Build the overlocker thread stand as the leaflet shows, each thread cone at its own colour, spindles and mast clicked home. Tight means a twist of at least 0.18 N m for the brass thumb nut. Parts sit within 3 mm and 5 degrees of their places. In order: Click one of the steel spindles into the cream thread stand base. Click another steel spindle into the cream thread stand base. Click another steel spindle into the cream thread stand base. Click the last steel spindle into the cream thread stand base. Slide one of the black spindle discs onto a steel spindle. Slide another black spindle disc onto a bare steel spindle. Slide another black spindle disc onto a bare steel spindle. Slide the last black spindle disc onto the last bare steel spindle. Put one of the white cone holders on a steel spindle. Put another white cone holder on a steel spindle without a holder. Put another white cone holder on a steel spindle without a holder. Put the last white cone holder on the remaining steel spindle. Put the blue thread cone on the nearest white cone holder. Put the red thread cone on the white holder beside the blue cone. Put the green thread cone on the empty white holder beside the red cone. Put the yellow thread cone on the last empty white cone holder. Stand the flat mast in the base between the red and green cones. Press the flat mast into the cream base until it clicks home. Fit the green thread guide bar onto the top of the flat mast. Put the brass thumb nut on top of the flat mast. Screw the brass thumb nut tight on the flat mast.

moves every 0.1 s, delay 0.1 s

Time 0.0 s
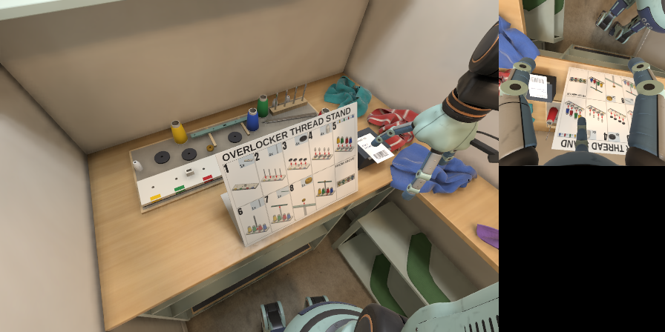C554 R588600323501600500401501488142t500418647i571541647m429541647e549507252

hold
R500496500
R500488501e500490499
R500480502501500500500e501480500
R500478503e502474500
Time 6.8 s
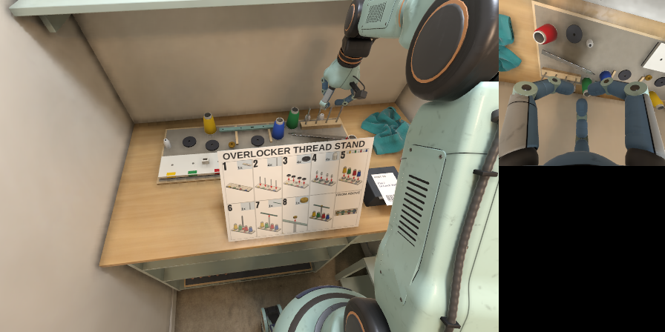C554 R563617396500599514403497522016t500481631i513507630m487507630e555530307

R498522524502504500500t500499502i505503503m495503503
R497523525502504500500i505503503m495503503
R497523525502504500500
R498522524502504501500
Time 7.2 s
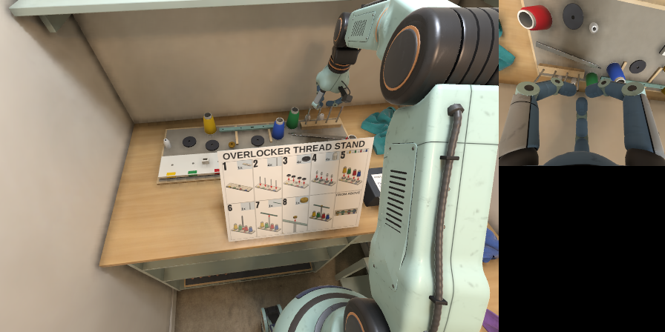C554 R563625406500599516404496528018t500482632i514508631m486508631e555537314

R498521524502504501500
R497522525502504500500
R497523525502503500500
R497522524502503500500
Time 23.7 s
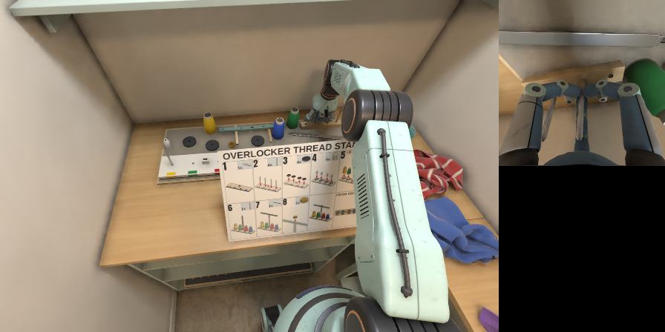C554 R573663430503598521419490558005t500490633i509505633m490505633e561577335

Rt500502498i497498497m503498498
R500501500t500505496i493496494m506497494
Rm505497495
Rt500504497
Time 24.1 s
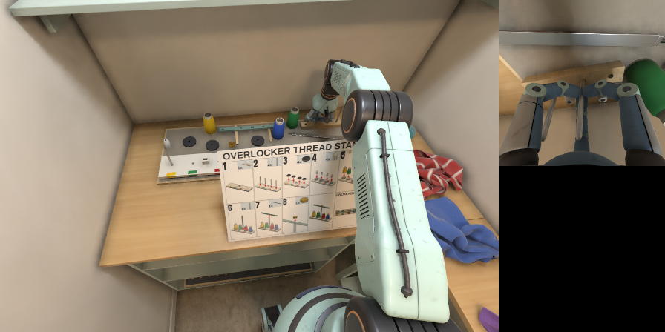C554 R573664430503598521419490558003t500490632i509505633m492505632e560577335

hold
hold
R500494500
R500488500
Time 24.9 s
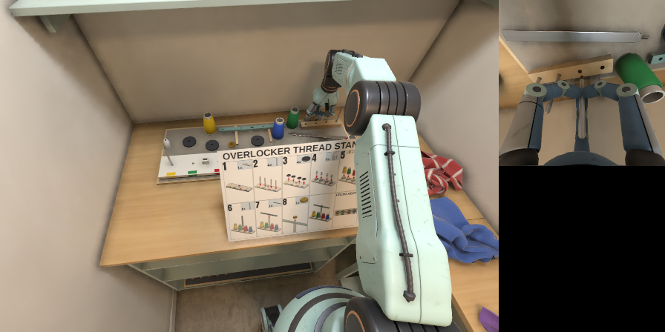C554 R568653427503598521420490559003t500491632i508505632m492505631e557566331

R458486474
R456491473498501501500t500504497i493496495m505497496
R456493472497501501500t500504498i494496496m505497497
R456493473497501500500t500505497i493495494m505497496
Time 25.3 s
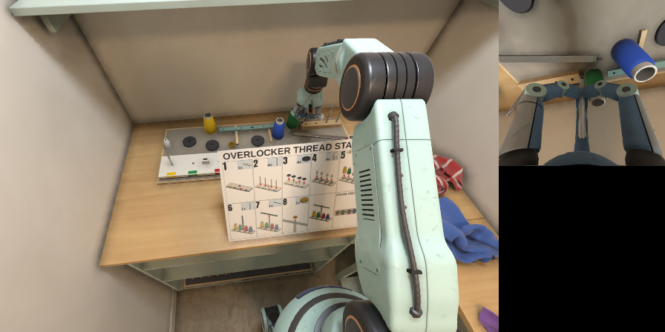C554 R549648415502598518420491560003t500491632i508505632m492504631e548552325

R455493473497501500500i492495494m506496496
R454494474497501501500t500504498i494496496m504498497
R453494476497501501500i494495495m505497497
R453494477497502500500i494496495
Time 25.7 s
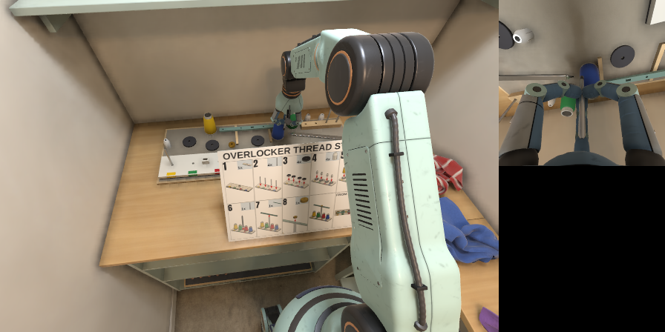C554 R529645404502599515421493561003t500491632i508505632m492505631e539544319

R452495479497502500500m504497497
R451496481498501501500
R451497482498501501500
R451497482497501501500
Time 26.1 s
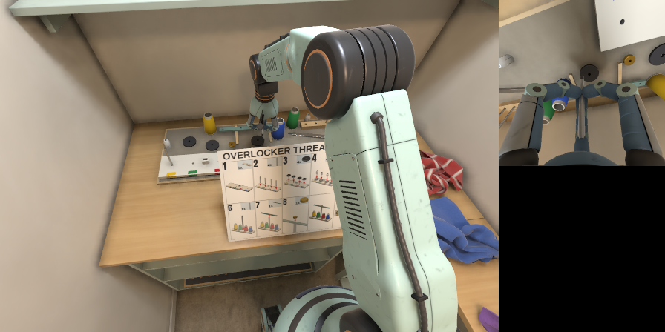C554 R507644395502599512423494564003t500491632i508505632m492504632e529542315

R451497483497501501500
R451497483498501500500
R451498484498501500500
R451500483498501501500
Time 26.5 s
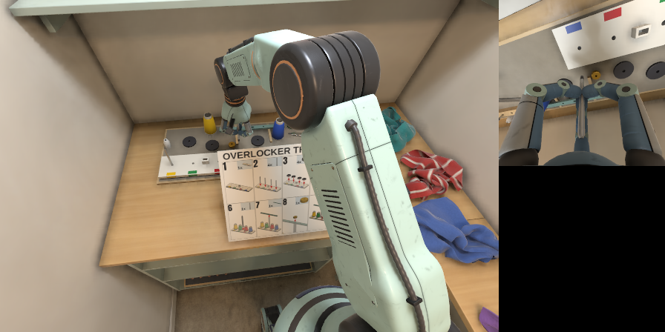C554 R485642388503600508424497565003t500491632i508505632m492504632e518544312

R452504484
R451508485499500501500
R453515486
R457520487
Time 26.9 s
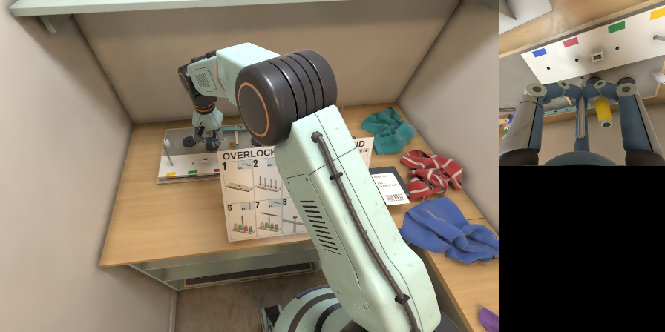C554 R464646381502600507425497566003t500491632i508505632m492504632e508550311

R462522489500500500500
R471520492
R479516495
R485512496
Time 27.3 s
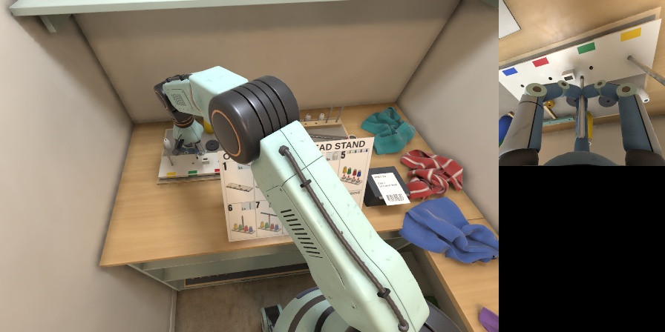C554 R450655377502600506425497566003t500491632i508505632m492504632e499559311

R492506498
R496503499
hold
hold
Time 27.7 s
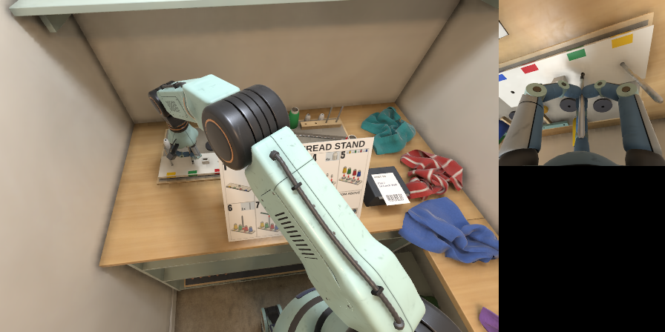C554 R448657377502600507425497566003t500491632i508505632m492504632e498561311

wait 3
R500501500
R500503501
R500504501
R499503500
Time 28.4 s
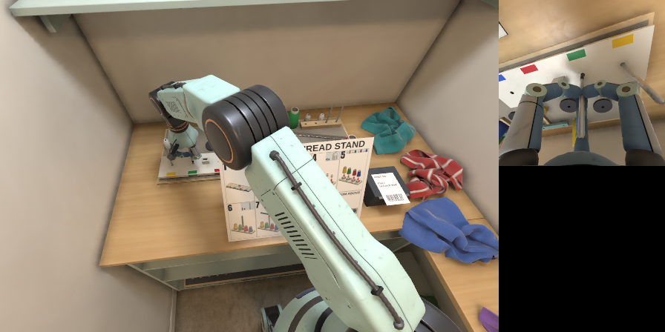C554 R448657377502600507425497566003t500491632i508505632m492504632e498562312

R499502500t500504497i495495496m504498498
R500502500
R500503500
R500503500
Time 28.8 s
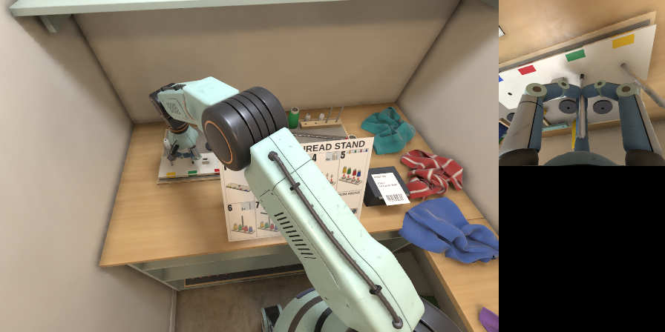C554 R448658377502600507425497566003t500491632i509504632m492505632e497562312

R500504500
R500505500
R500505500
R500505500
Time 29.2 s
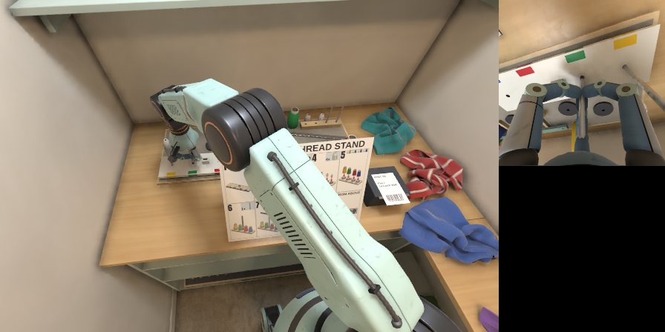C554 R448660377502600507425497566003t500491632i509504632m492505632e497563312

hold
hold
hold
R500502500
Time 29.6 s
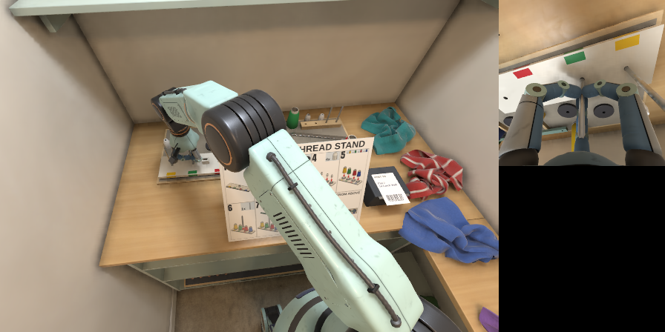C554 R448661377502600507425497566003t500491632i509504632m492505632e497564312

R500505500
R500506500
R500507500t500505497i493496495m504496497
R500508500m505496496
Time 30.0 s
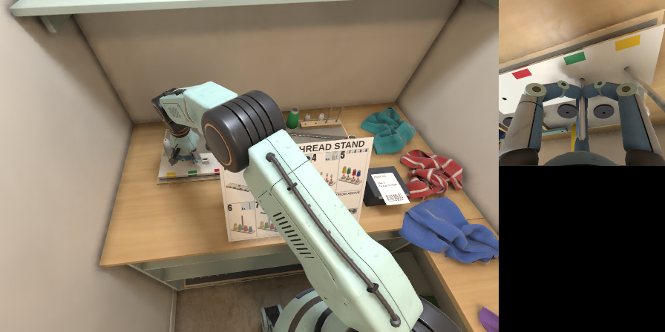C554 R447662377501600507425497566003t500491631i509504632m492504631e496564313

R501508500t500506497i492495494m506495496
hold
R501507501
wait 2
R501505501t500503499i496497498m503498498
R501503501t500499500i499500500m501500500
R501502501t500498500i502501500m498501500
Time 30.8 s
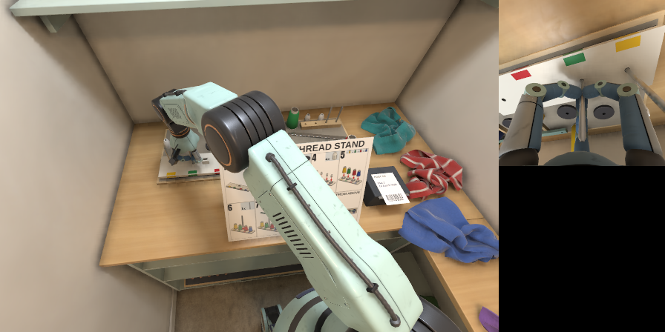C554 R448662377502600507425497566003t500491631i509505631m492505631e497564313

R501500501t500496500i504502500m496502500
R500492500t500492500i507504500m492504500
R500482500t500492501i507504501m493504501
R500472500t500495501i505503501
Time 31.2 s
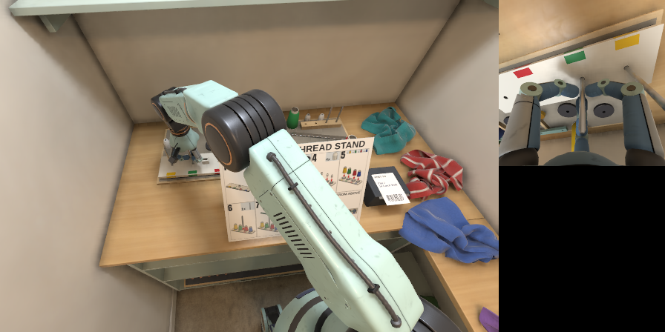C554 R448659377502600507425497566017t500483631i515508632m486508631e497562312

R502466501t500498501i502501501
R510464504m499501501
R520468508501499500500
R534483512501498499500
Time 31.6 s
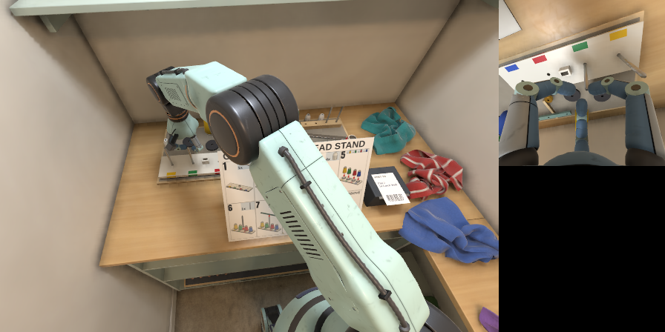C554 R452644379502600508424496565022t500481632i518510633m484509632e502554310

R545495517501498499500i499500500
R549501519502498499500
R549501519502497499500
R549501518502497499500
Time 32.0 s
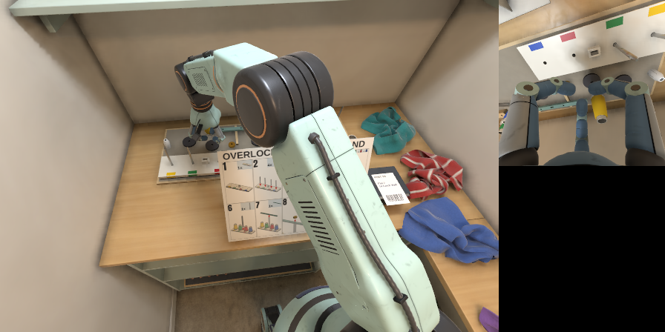C554 R473643386502599510422496562022t500481632i517510633m484509632e512547312

R550501519502497499500
R550501519502497498500
R550501519503497498500
R548501518503497498500
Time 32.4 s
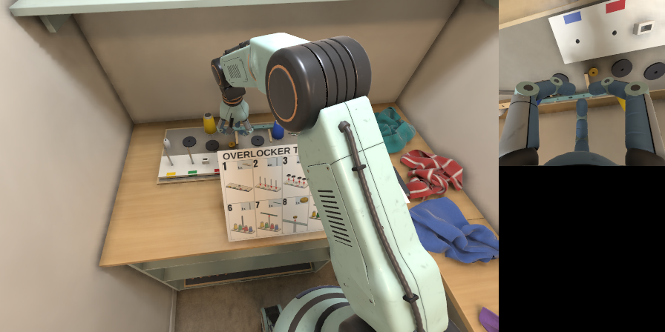C554 R495643395504599514419495558022t500481632i517510633m484509632e522544314

R548500518502497499500
R548500518502497499500
R549500518503497498500
R549500519503496498500
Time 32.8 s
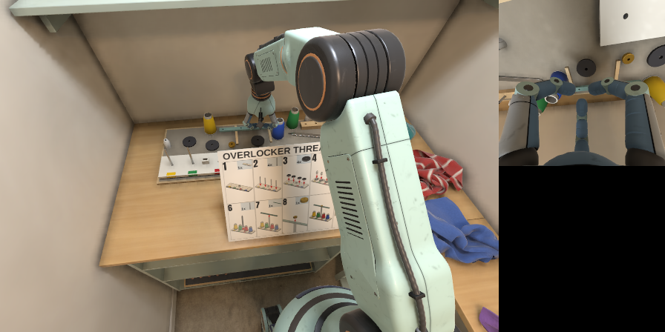C554 R517643403505598517416495554022t500481632i517510633m484509632e532543317

R548500518503496499500
R549500518503497499500
R549500518503497498500
R550500519503497498500
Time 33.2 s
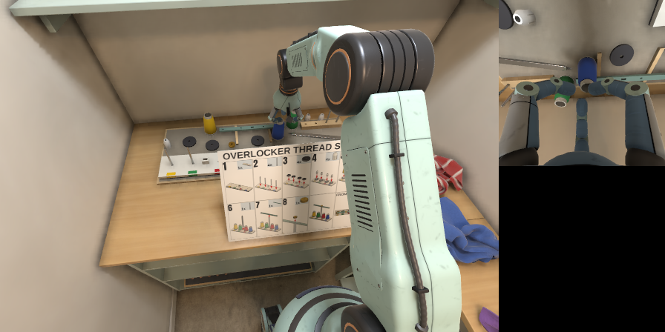C554 R538643411506598522413494549022t500481632i517510633m484509632e542545320

R549500519503497499500
R549501519503497499500
R549500518502497498500
R550500518502497498500
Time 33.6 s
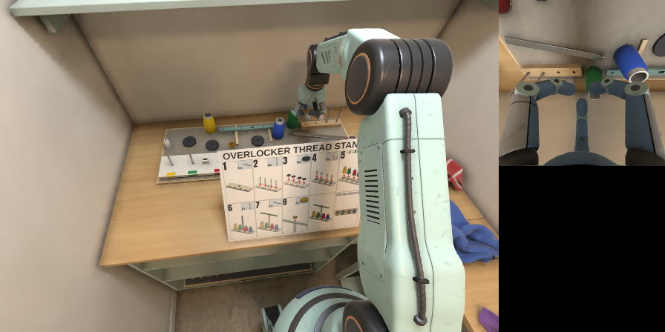C554 R560643419506597525411494544022t500481632i517510633m484509632e552550324

R549500518503497499500
R548501518503497499500
R548501518502497499500
R543500516502498499500
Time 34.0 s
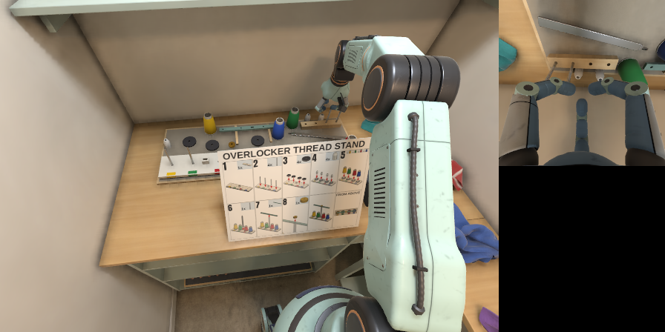C554 R582643427506596528408494540022t500481632i517510633m484509632e563559328

R535500513502499499500
R526500510502499499500
R519501508
R512500505
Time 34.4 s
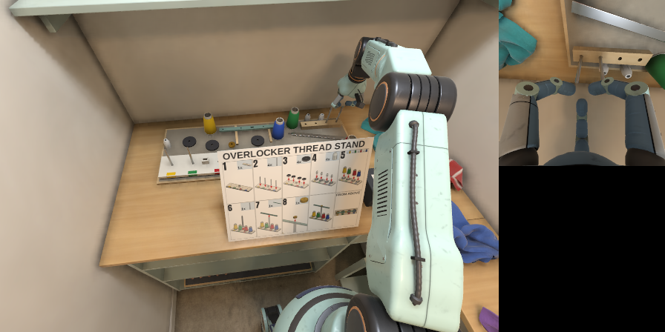C554 R595643431507595530408494538022t500481632i517510633m484509632e570567330

R505500502
hold
hold
hold
R500506501
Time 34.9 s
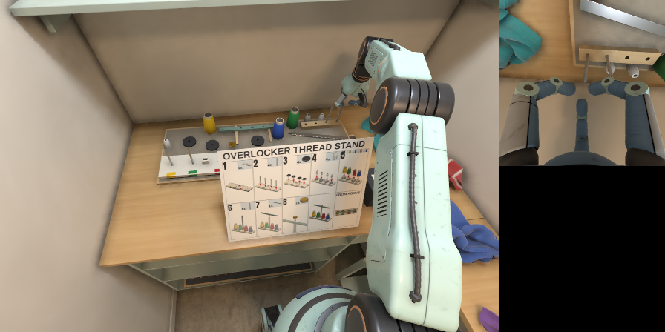C554 R596643432507595530408494538022t500481632i517510633m484509632e570568330

R500513501
R500520500500499500500
R499524500
R500528500
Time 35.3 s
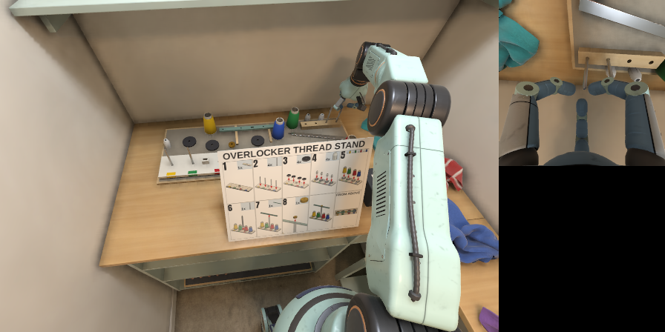C554 R596650432507595530407494538022t500481632i517510633m484509632e570572331

R500529500
R500523500
R500518499
R500511500
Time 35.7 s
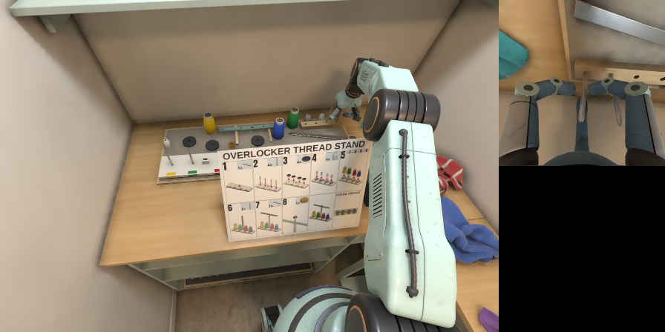C554 R596661432507595530407494537022t500481632i517510633m484509632e571577333

R500507500
hold
hold
hold
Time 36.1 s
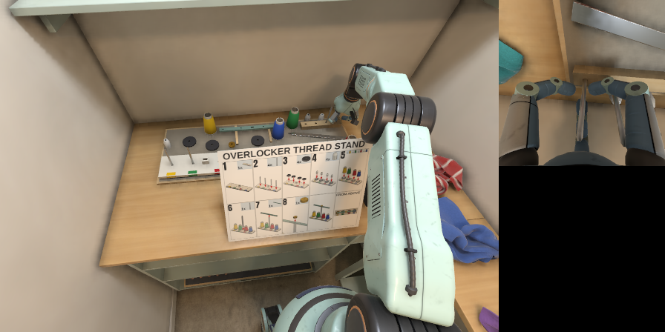C554 R596663432507595530407494537022t500481632i517510633m484509632e571578333

Rt500505500i495497500m504498500
hold
Rm504497500
Rt500504500i495497499m504497500
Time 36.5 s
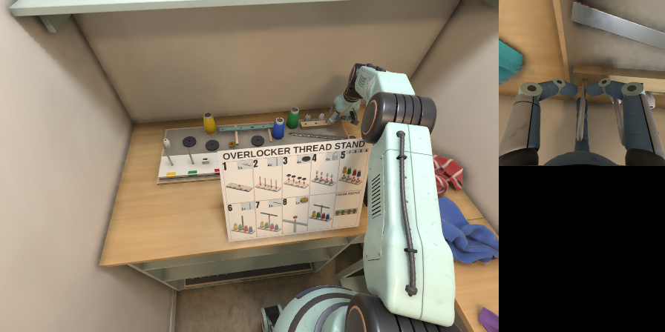C554 R596663432507595531407494537013t500486632i512507633m487508633e571578333

Ri495497500m504497500
Rt500504501m504498500
Rt500504500i496498500m505498500
Rt500499500i499499499m501500499
